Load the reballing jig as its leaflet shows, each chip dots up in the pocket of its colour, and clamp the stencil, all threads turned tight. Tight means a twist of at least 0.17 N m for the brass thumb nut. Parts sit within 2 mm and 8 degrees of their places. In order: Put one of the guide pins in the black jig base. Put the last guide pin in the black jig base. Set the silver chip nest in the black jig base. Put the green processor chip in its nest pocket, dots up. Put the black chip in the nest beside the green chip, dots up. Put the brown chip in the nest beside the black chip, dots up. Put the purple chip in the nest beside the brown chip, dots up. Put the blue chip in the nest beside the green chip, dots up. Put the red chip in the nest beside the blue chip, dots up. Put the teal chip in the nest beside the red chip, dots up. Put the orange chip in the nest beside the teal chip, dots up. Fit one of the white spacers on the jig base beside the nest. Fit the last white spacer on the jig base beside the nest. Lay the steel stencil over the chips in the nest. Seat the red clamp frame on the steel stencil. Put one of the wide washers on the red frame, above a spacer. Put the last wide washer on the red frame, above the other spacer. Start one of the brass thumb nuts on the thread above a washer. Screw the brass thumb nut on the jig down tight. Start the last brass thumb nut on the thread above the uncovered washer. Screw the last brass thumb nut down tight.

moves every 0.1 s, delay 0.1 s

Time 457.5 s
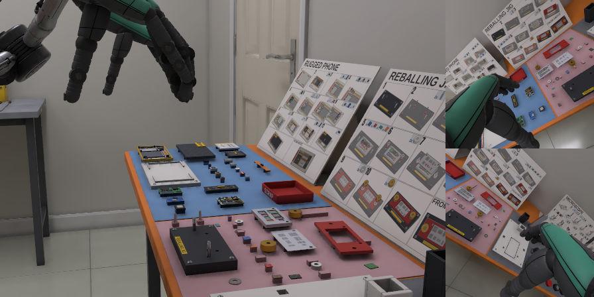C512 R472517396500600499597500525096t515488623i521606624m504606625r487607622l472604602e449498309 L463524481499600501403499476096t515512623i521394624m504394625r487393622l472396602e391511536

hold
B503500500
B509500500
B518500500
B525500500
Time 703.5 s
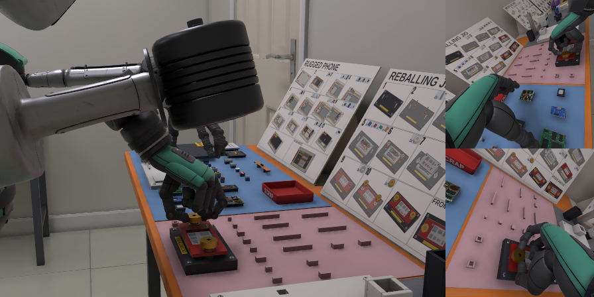C512 R485578457499600501600501502008t509531606i521564609m506544564r490541557l478541552e495510379 L482562517507596471422523558096t515512623i521394624m504394625r487393622l472396602e379527542

R501500500500443500500t502494500i500505500m500500501r500500502l501500501
R501500500500444500500t504493500i497505500m500500505r500500504l501498503e501506451
R501499500501448500500t505495500m500500506r500499504l501499505
R501498500502466500500t504499500i496501500m500500506r500500506
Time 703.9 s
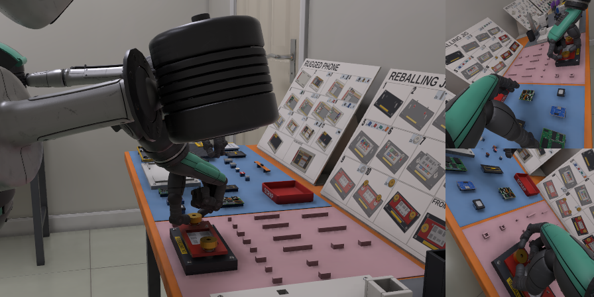C512 R485578457499600499559501580018t513524606i521569608m506543567r490541560l479539554e496511355 L482562517507595471422523558096t515512623i521394624m504394625r487393622l472396602e379527542

R501499500502486501500m500500505r500500504l500500503
Rt501501500m500500504r500501503
Rt501501500i499500500r500500502l500500502
Rt501502500i499497500r500500502
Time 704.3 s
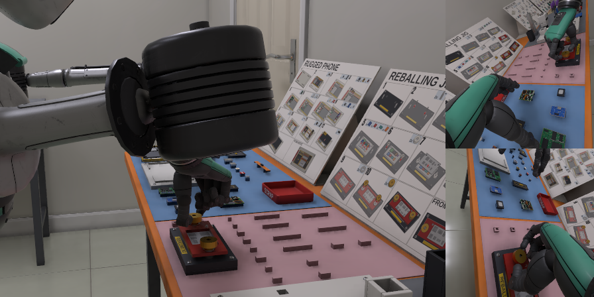C512 R486577457499600500541500591018t516524606i518570608m506543573r490540564l479539558e496512352 L482562517507596471422523558096t515512623i521394624m504394625r487393622l472396602e379527542

Rt501505500i500495500
Ri501495500
Ri501495500
Rt500502500i500495500
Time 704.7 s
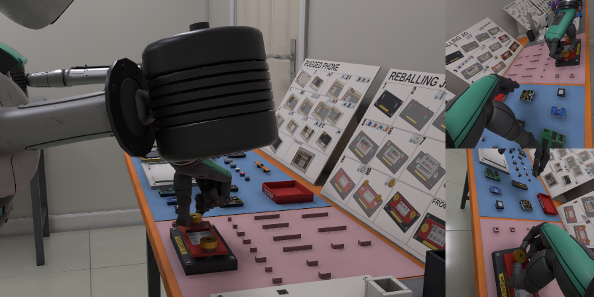C512 R486577457498600501541500591012t517527606i517566608m506543574r490540566l479539559e496512352 L482562517507596471422523558096t515512623i521394624m504394625r487393622l472396602e379527542

Rt500500499i500497498
R499500499499502500500t501508496i502491494m500500498r500500498l500500498
R499501499499516500500t501515493i503485491m500500497r500500497l501500497e500493511
R499500499500532500500t502516493i504483490m500500497
R499500499500541500500t503518492i503481490m500500497r500500497l501501497
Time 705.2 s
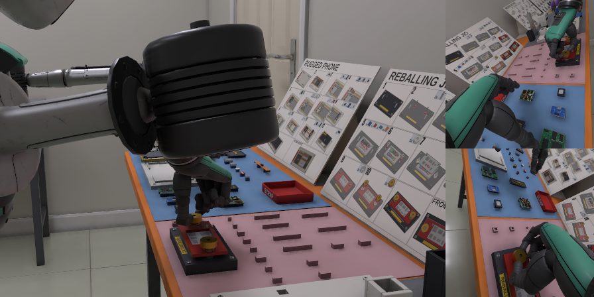C512 R486578457498600500549501587010t516529605i518564607m506543572r490540564l479539558e496511354 L482562517506596471422523558096t515512623i521394624m504394625r487393622l472396602e379527542

R499500499500543500500m500500497r500500497
R499500499500543499500t507518492m500500497l500500498e498495541
R498501499499543499500m500500497r500500497l500500498
R498501500499544500500
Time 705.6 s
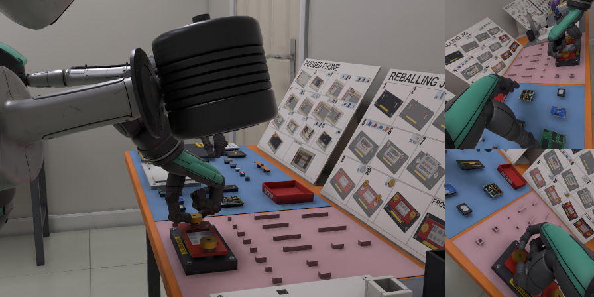C512 R486577457498600501590501543008t511530606i522563608m506543568r490540561l479540555e496510367 L482562517506596471422523558096t515512623i521394624m504394625r487393622l472396602e379527542

R498501500499542500500t510518491i499481489m500500497r500501497l500501498e493504541
R498501499499528499500
Rt514517490m500500497r500501498l500501498
hold
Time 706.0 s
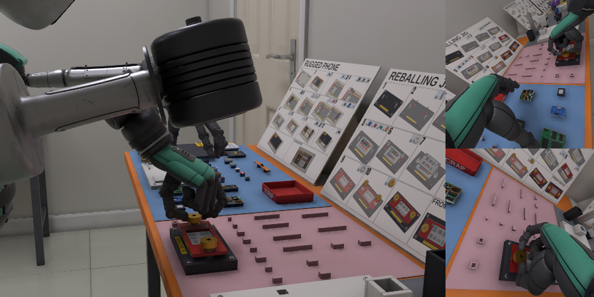C512 R485577457499600501600501491008t508531606i522563608m506543565r490541558l479541552e494510382 L482562518506596471422523558096t515512623i521394624m504394625r487393622l472396602e379527542

hold
Rt508510496i499487493m500501500
R499501498500498501500t501501500i500499500m500500501l500500501
R500501498500479501500t499499500i500501500r500500501
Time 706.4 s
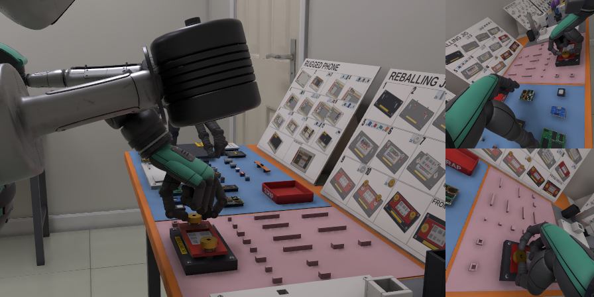C512 R485577458500600501600501491008t508531606i520564609m506544563r490541557l478541551e494511382 L482562518507595471422523558096t515512623i521394624m504394625r487393622l472396602e379527542

R500502497500457500500t500498500i501501500e506496462
R501501499500446500500t499497500i500502500
R501500500500444500500t499497500i500503500e504503447
R500499500501444500500t502495500i499505499m500500503r500500502l501499502e500504450
